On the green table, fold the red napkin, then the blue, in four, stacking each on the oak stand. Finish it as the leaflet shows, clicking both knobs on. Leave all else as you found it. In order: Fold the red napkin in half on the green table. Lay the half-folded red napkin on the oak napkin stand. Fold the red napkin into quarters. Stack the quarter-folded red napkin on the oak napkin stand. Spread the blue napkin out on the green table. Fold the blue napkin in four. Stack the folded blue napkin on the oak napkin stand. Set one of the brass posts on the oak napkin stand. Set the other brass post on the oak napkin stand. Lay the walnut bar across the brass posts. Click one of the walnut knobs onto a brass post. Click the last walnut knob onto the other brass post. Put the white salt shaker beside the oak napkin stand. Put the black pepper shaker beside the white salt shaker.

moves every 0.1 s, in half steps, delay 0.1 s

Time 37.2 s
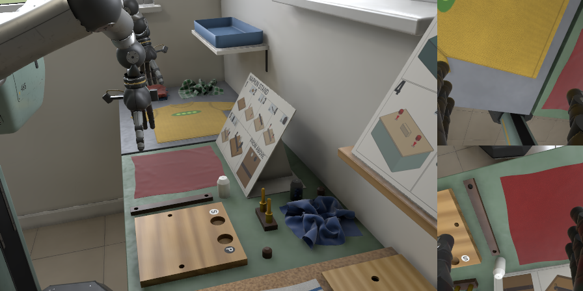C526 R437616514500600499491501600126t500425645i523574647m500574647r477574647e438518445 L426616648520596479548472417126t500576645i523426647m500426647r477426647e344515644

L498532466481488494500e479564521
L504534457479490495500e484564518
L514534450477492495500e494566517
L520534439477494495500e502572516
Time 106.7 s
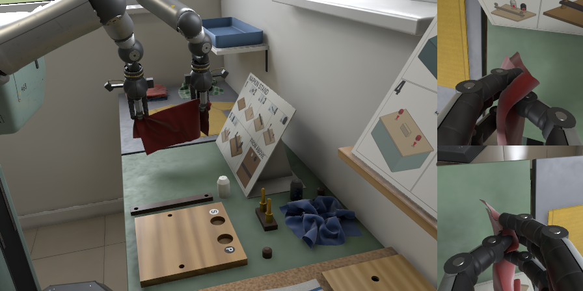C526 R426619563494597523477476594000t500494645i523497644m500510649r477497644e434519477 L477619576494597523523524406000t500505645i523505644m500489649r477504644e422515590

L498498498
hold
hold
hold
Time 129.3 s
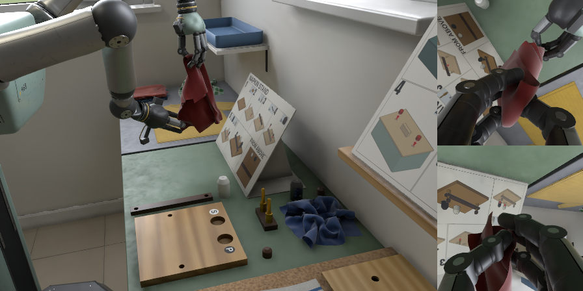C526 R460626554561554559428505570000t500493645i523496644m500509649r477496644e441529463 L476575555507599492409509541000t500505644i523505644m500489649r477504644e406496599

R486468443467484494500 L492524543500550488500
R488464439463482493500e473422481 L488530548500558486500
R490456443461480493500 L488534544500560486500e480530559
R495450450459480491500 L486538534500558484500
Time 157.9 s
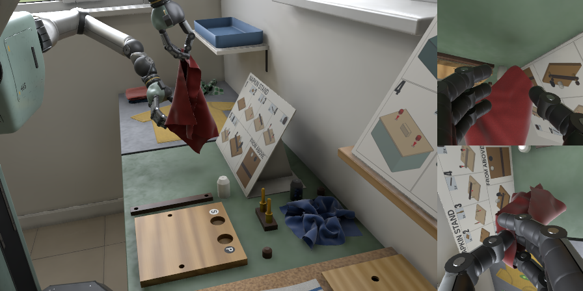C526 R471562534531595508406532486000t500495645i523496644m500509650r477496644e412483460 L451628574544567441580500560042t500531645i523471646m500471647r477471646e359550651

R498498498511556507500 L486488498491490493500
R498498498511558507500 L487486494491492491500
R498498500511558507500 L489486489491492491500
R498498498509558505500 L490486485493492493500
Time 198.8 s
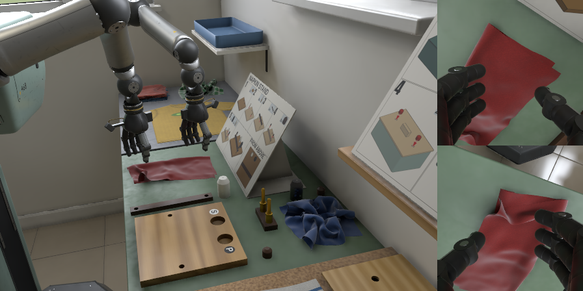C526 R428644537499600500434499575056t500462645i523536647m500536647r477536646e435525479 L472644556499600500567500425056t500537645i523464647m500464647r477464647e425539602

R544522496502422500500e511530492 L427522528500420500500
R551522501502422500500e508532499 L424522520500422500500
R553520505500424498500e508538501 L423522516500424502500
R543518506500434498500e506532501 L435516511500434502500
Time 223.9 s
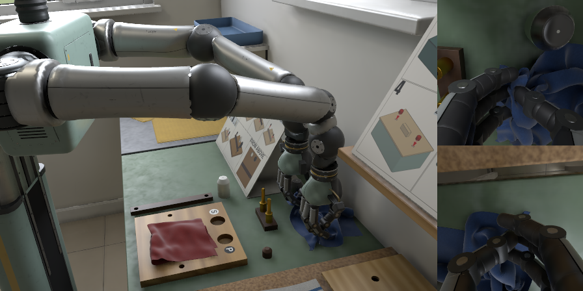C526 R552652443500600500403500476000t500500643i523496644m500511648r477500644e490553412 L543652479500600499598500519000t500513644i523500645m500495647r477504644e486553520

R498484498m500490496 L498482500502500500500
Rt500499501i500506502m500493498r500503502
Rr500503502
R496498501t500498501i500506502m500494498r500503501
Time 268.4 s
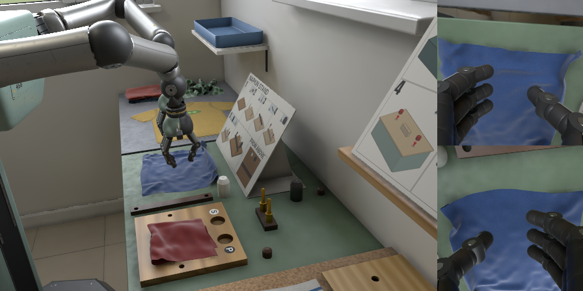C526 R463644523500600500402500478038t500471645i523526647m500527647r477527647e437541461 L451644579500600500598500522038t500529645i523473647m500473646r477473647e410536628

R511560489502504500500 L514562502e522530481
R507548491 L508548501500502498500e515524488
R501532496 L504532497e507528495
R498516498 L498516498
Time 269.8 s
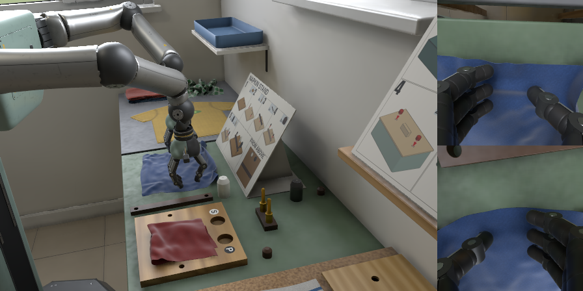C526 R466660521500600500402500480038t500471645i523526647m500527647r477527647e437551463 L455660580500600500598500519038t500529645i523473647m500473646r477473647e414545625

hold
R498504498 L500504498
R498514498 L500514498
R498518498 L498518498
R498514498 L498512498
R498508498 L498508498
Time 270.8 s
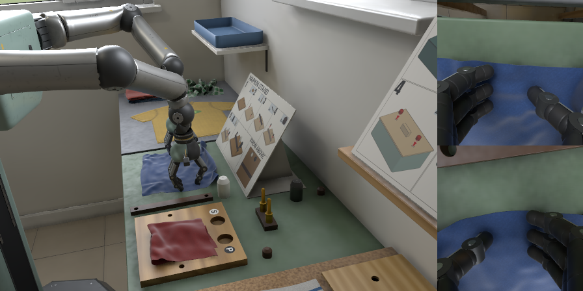C526 R466662521500600500402500480038t500472645i523527646m500527647r477527647e437553464 L455663580500600500598500519038t500529645i523473646m500473646r477474646e415547624

Ri500501500 L498506498500500500500i500499501m500500501
Lr500499501
Rt500504500i500497500m500497500r500496500 Lt500496500i500503500m500503500r500503500
R498508498t500505500i500496500m500495500r500495500 L498508498500500500500t500495500i500504500m500505500r500505500
Rr500495500 Lt500495500i500505500r500505500
Rt500505500i500496500m500495500r500495500 Lt500495500m500505500r500505500
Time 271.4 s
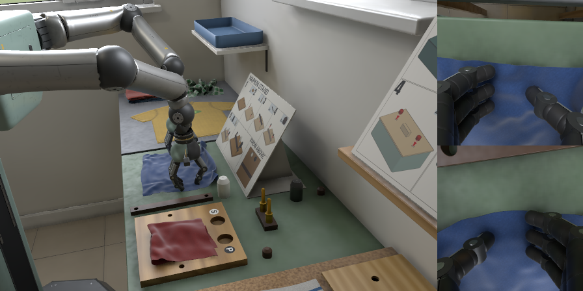C526 R466662522500600500402500480033t500474645i523524646m500524646r477524647e437554464 L455663580500600500598500519033t500526645i523476646m500476646r477476646e415547624

Rt500505500i500496500m500496500r500495500 Lt500495500i500504500m500504500r500505500
Rt500505500m500496500r500495500 L496506501t500495500i500504500m500504500r500505500
Rt500505500i500497500m500496500r500495500 Lt500495500m500504500r500504500
R495508495498500502500i500497500m500496500r500495500 Lt500496500i500504500m500504500r500504500
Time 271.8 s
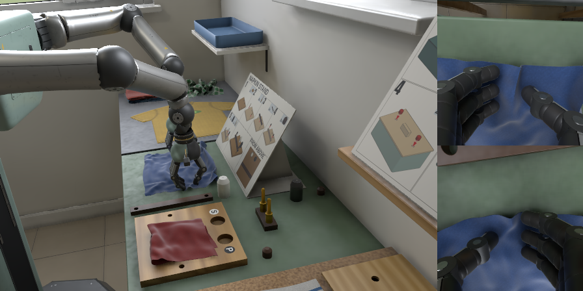C526 R466662522501600500402501480024t500478645i523520646m500520646r477519646e437554464 L455663580500600500598500519023t500521645i523480646m500481646r477482646e415547624

R495506495t500504500m500496500r500495500 Lt500496500m500504500r500504500
Rt500504500i500497500m500496500r500495500 Lt500496500i500503500m500504500r500504500
Rt500504500i500497500m500496500r500495500 Lt500496501i500503501m500504501r500504501
Rt500504501i500497501m500496501 Lt500496501i500503501m500504501r500504501
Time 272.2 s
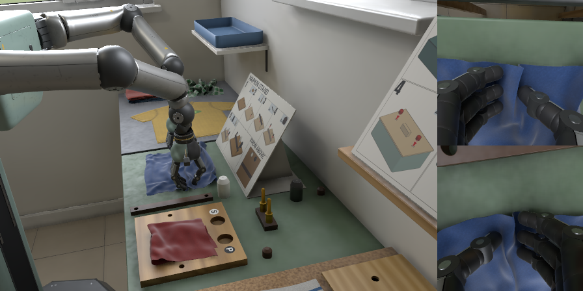C526 R466663522500600500402500480015t500482644i523517646m500515646r477513646e437554464 L455663580500600500598500519014t500517644i523484646m500485646r477486646e415547624

R497508496i500497501m500496501r500496501 Lt500496500i500503500m500504500r500504500
Rt500504500i500496500m500496500r500496500 Lt500495500i500504500m500505500r500505500
R497508496t500505500i500495500m500495500r500495500 Lt500495500i500505500m500505500r500505500
Ri500495500m500494500r500494500 Lt500495500m500505500r500505500
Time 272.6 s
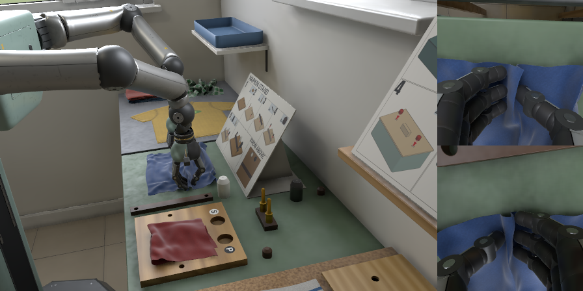C526 R466662522500600500402500480008t500485645i523513646m500512647r477508647e437554465 L455663580500600500598500519005t500513645i523488646m500490646r477491647e415547624

R496506497t500499500i500496500m500499500r500495500 Lt500496500i500504500m500505500r500505500
Rt500499500i500495500r500494500 Lt500496500i500504500m500505500r500505500
Ri500495500 Lt500501500i500504500m500501500r500505500
Ri500495500 Li500504501
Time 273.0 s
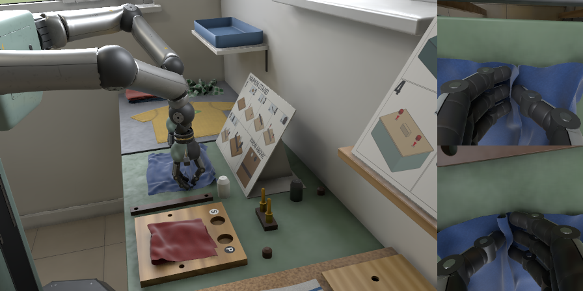C526 R466662522500600500402500480008t500485645i523508647m500511647r477502647e437553465 L455662580500600500598500519000t500510645i523493646m500493647r477497647e415547624

R497508496i500495500 Li500504501
Ri500495500 Li500505500
Rt500501500i500500499m500499500 L498506500t500498499i500500499m500501499r500501499
Rt500505498i500499499m500496499r500497499 Lt500494498i500501499m500504499r500503499
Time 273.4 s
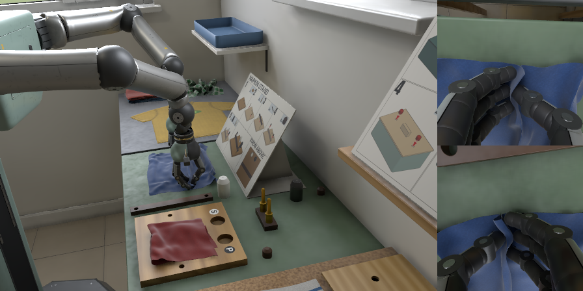C526 R466662522500600500402500480008t500485645i523503647m500511647r477501647e437554465 L455663580500600500598500519000t500511645i523498646m500493647r477499647e415547624

Rt500509496i500497498m500494498r500495497 Lt500490496i500502498m500506498r500505498
Rt500511495i500496498m500493497r500494497 Lt500490496i500503499r500505498
R497506496t500510496m500493498 Lt500490496i500503499
R497504496 L496504501
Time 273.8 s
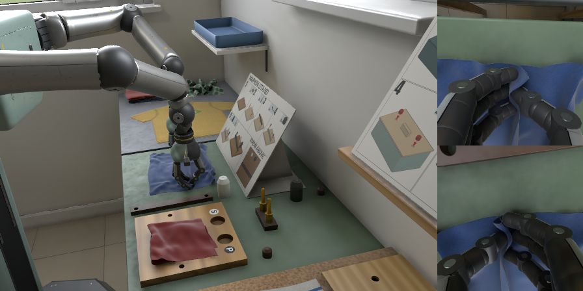C526 R466663522500600500402500480000t500490642i523501645m500508645r477496645e437554465 L455663580500600500598500519000t500510644i523500645m500493646r477503645e415547624

R497486496 L496488501
R497464496 L496466499
R498436498 L498436498
R494416499 L497416496m500508497
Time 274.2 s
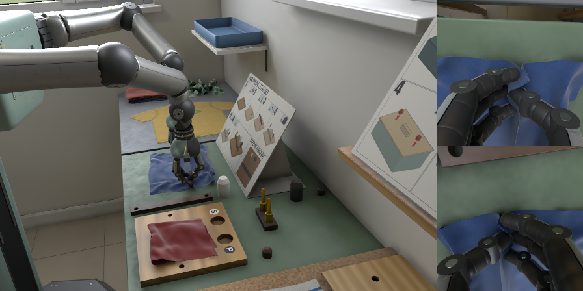C526 R466658522499600500402499480000t500491642i523500644m500509646r477496645e437552464 L455658580500600500598500519000t500508644i523501644m500492647r477503645e414545625

R488408500500502498500 L502408498500502500500t500491496
R482406500500506498500 L510406501502506500500r500502499
R471410506502522498500 L520410501504520497500e495446493
R461416509503540496500e492440485 L529416504503538494500
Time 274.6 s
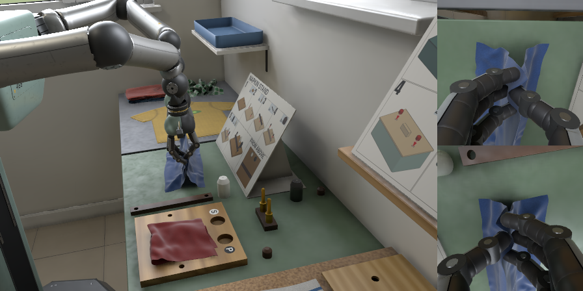C526 R463638522501600500401501484000t500492642i523500644m500509646r477495644e437540459 L457638580501600500599499515000t500508644i523501644m500492647r477504645e410536628

R451422512503548494500e487432496 L537422505503550494500
R442428520503552494500e485436506 L539428509505552493500
R434442535505556495500e484450520 L542440513507556493500
R432456547507558495500e485462536 L540456515507558493500
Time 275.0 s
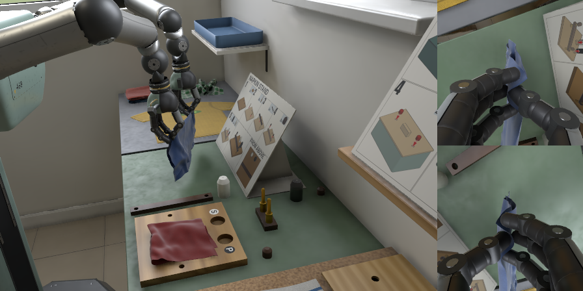C526 R453622527507600502402506521000t500492642i523500644m500509646r477495644e435526457 L466622582506600502598494479000t500508644i523501644m500491647r477505644e409526626

R433472559507558495500e483470553 L536472515509558493500
R436486565507556495500e480478565 L532486514509556491500
R439496571510554497500e483498571 L524496515509552495500
R445502574510550501500e489518566 L520500517510550501500
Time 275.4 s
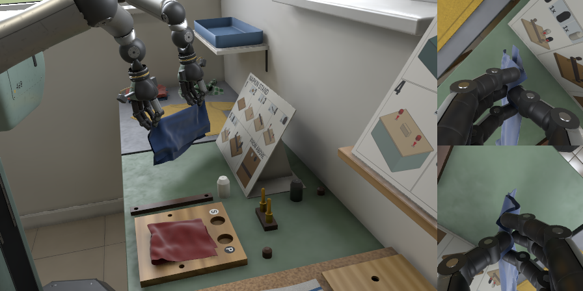C526 R439617540513599503420508560000t500492642i523500644m500509646r477495644e431519468 L474617586512599504579492440000t500508644i523501644m500491647r477504645e408521624

R451506575513546510500e495532553 L516504514513544508500
R456508578519542520500 L512508513518540516500
R462510578521536521500 L508510513521536521500
R462512580521536523500 L506512513521536521500
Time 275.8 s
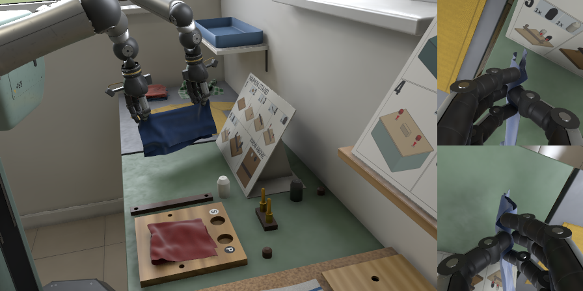C526 R429618558506599511445494583000t500492642i523500644m500509646r477495645e429524479 L477619590506599511555506417000t500508644i523501644m500491647r477504645e413519618

R464512577521534521500 L502512514521534519500
R464512575521532521500 L500512516521532519500
R470510562516528518500 L502510512516528518500
R478508545512522513500 L501506508512520513500
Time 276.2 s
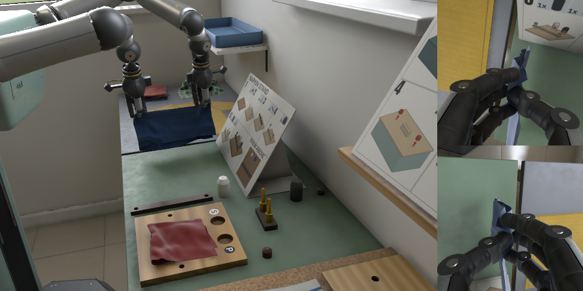C526 R422621576495597525470475592000t500492642i523500644m500509646r477496645e430535485 L478622594495597526530526408000t500508644i523501644m500491647r477503645e420519605

R487504524509512507500 L500502502507512505500
R491500507
hold
hold
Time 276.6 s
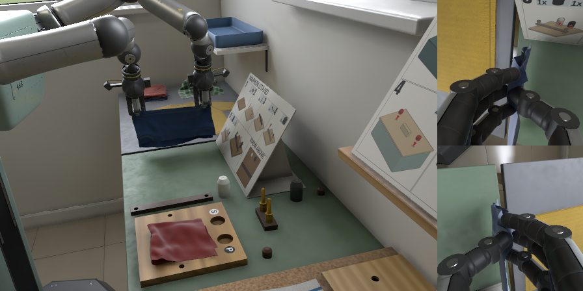C526 R420622581493595530478469593000t500492642i523500644m500509646r477497645e430540487 L478623595493595530522531407000t500508644i523501644m500491647r477502646e423519600

hold
R500518486 L502518488
R503538473498500500500e508512485 L505536475498498498500
R507548461i500499500e510518481 L509546462
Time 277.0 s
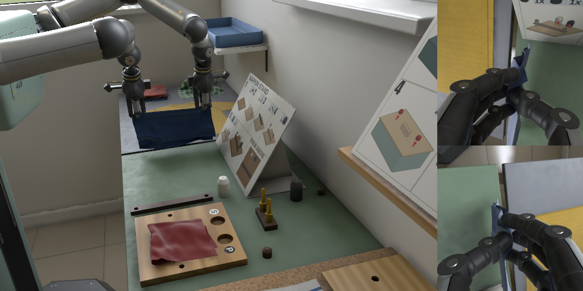C526 R420625579493595530478469593000t500492642i523500644m500509646r477497645e430541486 L478625593493595530522531407000t500508644i523501644m500491647r477502646e424520599

R508548453498498498500e514522470 L510548454498498498500
R507548449496498499500e516526468 L510548450496498499500
R507548449 L512546450496500497500
R509546448496500499500 L511542448496500497500
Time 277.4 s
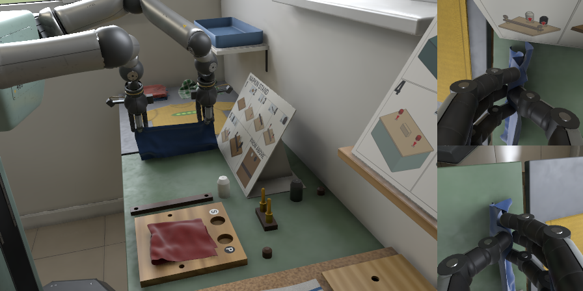C526 R423635570493596527478472593000t500492642i523499644m500509646r477497645e433545481 L480636584493596528522529407000t500508644i523501644m500491647r477502646e428528594

R509546444496500499500 L511544446496498497500
R511544444496498499500 L513542448496498497500
R511546444496498499500 L511544448496498499500e514554470
R511546444496500499500 L511544446496500499500
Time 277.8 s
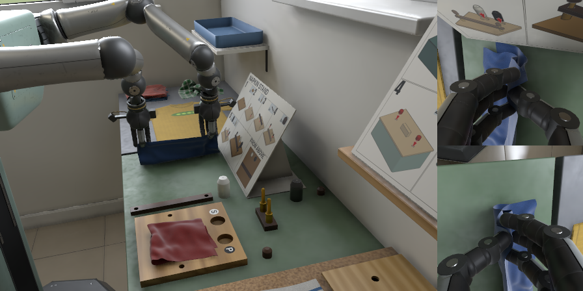C526 R425645559494597525477475594000t500492642i523499644m500509646r477497645e435550474 L483646573494597525522526406000t500508644i523501644m500491647r477502646e432535587

R509544444496500501500 L511544448496500499500
R509544444496498499500e506514469 L511542446496498497500
R509544446496498499500t500505498 L509540448496498497500
R508540451 L508534455
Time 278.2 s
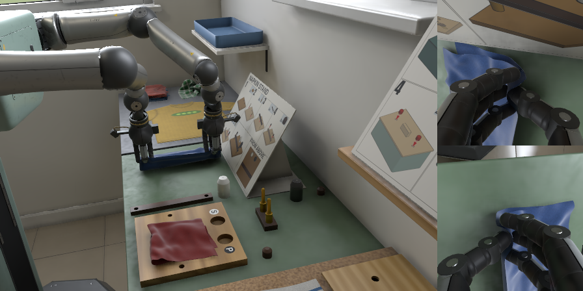C526 R428655548495597522477478595000t500492642i523499644m500509646r477497645e437554467 L486656562494597522523523405000t500508644i523501644m500491647r477502646e434545578

R507532459498500500500 L507528465498500498500
R503516475 L504516481e503530479
R499506490 L499504494
hold
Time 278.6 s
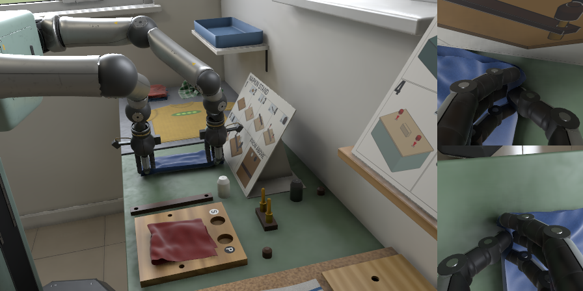C526 R429660542495598521478479595000t500492642i523499644m500509646r477497645e437557461 L487661556495598521523521405000t500508644i523501644m500491647r477502646e435552572

hold
L498496500
R497498494t500498500i500508502m500502499r500506501 L498494500500500500500t500499498i500493501m500501498r500495500
Rt500483503i500524504m500515501r500518502 Lt500515501i500477503m500486500r500478502
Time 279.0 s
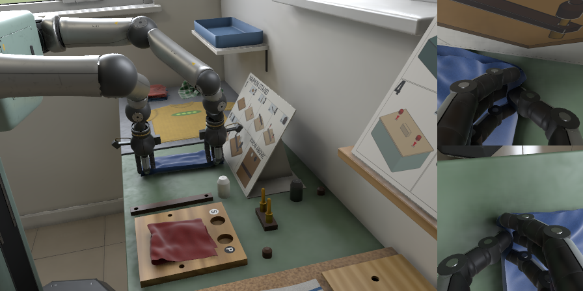C526 R429660542495598521478479595000t500492642i523499644m500509646r477497645e437557461 L487661556495598520523521405000t500508644i523501644m500491647r477502646e435552572

R497498496t500473503i500529503m500520501r500530502 Lt500528501i500471502m500478499r500467501
R500498498500500498500t500474502i500529501m500521501r500532501 Lt500528501i500470501m500480500r500474501
R500496498i500519499m500516499 L496496501m500483500r500479500
R498488498m500510499r500513499 L496486501
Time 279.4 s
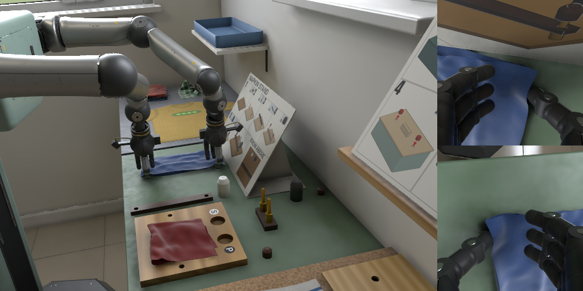C526 R429660542495598520477479595042t500469645i523529648m500529647r477527648e437557461 L487660556495598520523521405042t500531645i523471647m500472647r477473647e435552572

R498476498 L496476499
R498462498 L498462498
R498452498 L498450498
R498450498 L496448501
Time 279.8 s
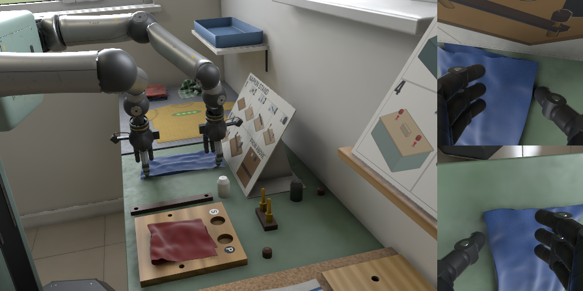C526 R429654542495598521477479595056t500463645i523536647m500536646r477536647e438554460 L488654556495598520523521405055t500537645i523464647m500465647r477464647e435548573

R500456498 L496456501
R500472498e502478500 L498472500
hold
R498500500
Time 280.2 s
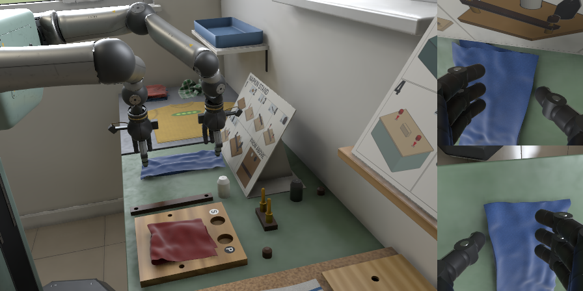C526 R429646542495598520477479595056t500463645i523536647m500536646r477536647e438548459 L488647556495598520523521405055t500538645i523464647m500464647r477464647e434542575

hold
hold
hold
L496496501
hold
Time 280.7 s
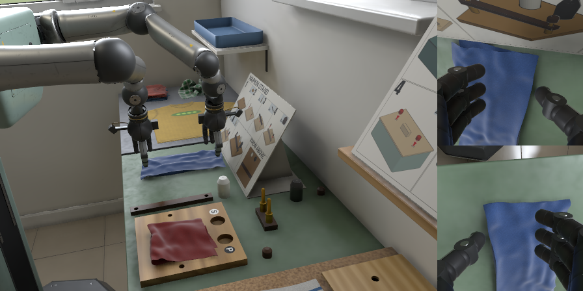C526 R429647542495598520477479595056t500463645i523536647m500536646r477536647e438548459 L487647556495598520523521405055t500538645i523464647m500464647r477464647e434542575

hold
hold
R506500499496484499500 L489500508496484499500
R512504498491466495500 L480502517491466495500
R518506502489450491500 L473506528489450491500
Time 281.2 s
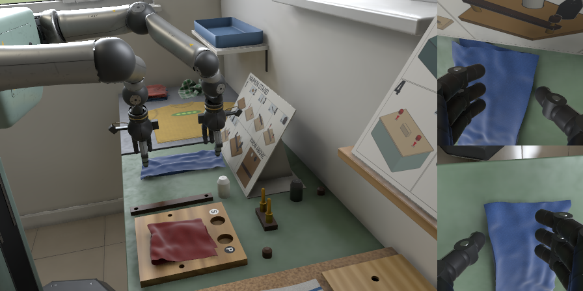C526 R430647541495598519473480594056t500463645i523536647m500536646r477536647e438548461 L487647556495598519527520406055t500538645i523464647m500464647r477464647e434542577

R525510503486438488500 L468510534487438490500
R531510504484430486500 L463510537482430488500
R537512505484424488500e479468571 L454510536482424488500
R547512508491420489500e481476557 L444512532485420492500
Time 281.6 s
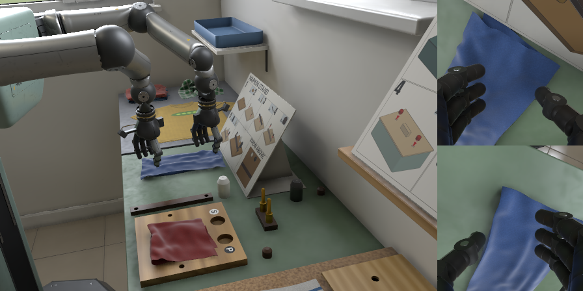C526 R436649542496600507434493575056t500463645i523536647m500536646r477536647e435543472 L480649563496600507566507426056t500538645i523464647m500464647r477464647e430544597

R556510511499420492500e488502534 L439512524489420495500
R562510514505420495500e494518519 L434512517492420499500
R563512516508422497500e498530512 L433512511492422503500
R552510515508430497500e496530513 L442508508492430503500
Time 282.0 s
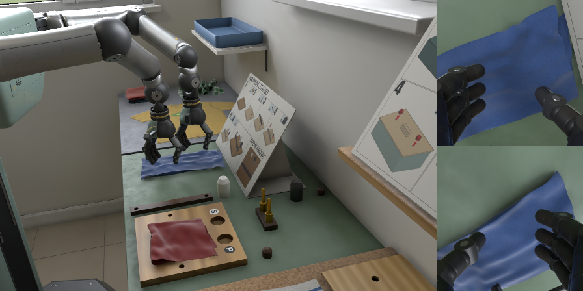C526 R448652545499600503403499524056t500463645i523536647m500536646r477536647e433541480 L467652569500600497597499477056t500538645i523464647m500464647r477464647e420549617

R538510511506442497500e497530510 L455510508494442503500
R529512508504466497500e498534512 L466512504498466500500
R521518505502488498500 L474518501
R510512503 L486512500
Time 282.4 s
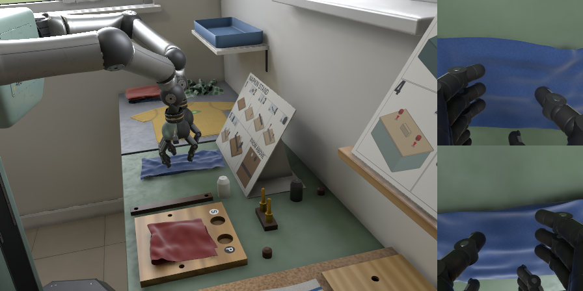C526 R458655548498600506402500483056t500463645i523536647m500536646r477536647e432548483 L458655571501600493598500518056t500538645i523464647m500464647r477464647e413553626

R502504500502500500500 L494504499
R498498498
hold
hold
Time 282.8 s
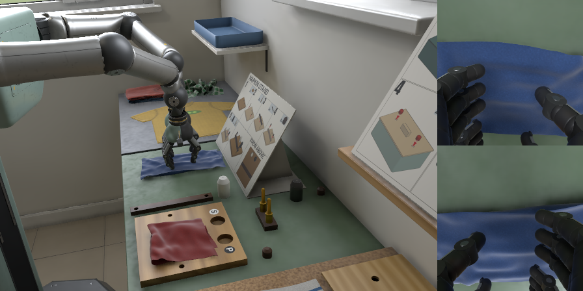C526 R459657548499600507402500481056t500463645i523536647m500536646r477536647e432549483 L456657571501600494598500518056t500538645i523464647m500464647r477464647e412554626

hold
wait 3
R498504498 L498506498
R498518500 L498518498
R496526501 L498526500
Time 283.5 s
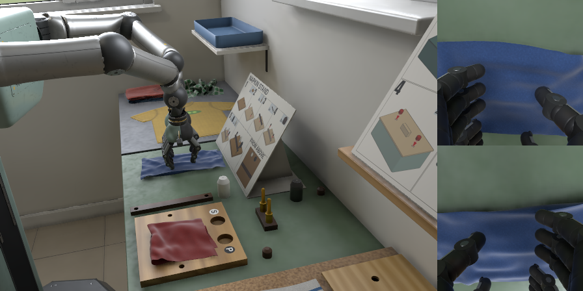C526 R459657548499600507402500481056t500463645i523536647m500536646r477536647e432550483 L456657571501600494598500518056t500538645i523464647m500464647r477464647e412554626

R496524501 L498524502498500500500
R496518501500500500500 L498520500
R498510500 L498512498
R498508498
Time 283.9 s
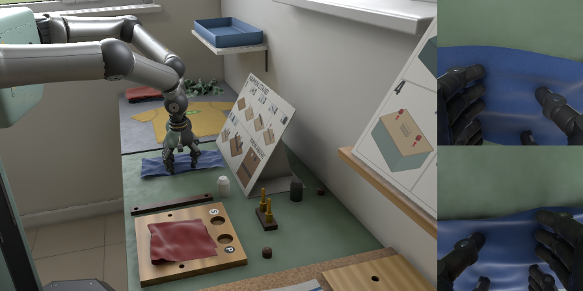C526 R459662549498600507402500481056t500463645i523536646m500536646r477536647e431553485 L456662571501600493598501518056t500538645i523464646m500464647r477464647e413557626

L500506498
Lm500499500
hold
Ri500500502 Li500500502
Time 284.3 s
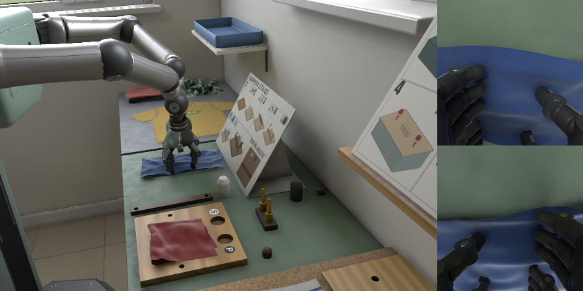C526 R459662549498600506402499481056t500463645i523536646m500536646r477536647e430554486 L456662571500600493598501518056t500538645i523464646m500464647r477464647e413557625

Lm500499500
L498504498500500498500
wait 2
Rt500504500i500497501m500497500r500496500 L498506498t500497500i500503500m500504500r500504499
Rt500505500i500495500m500495500r500495500 Lt500495500i500505500m500505500r500505499
Rt500505500r500495500 Lm500505500r500505500
R500508498t500505500m500495500r500495500 L500508500t500495500m500505500r500505500
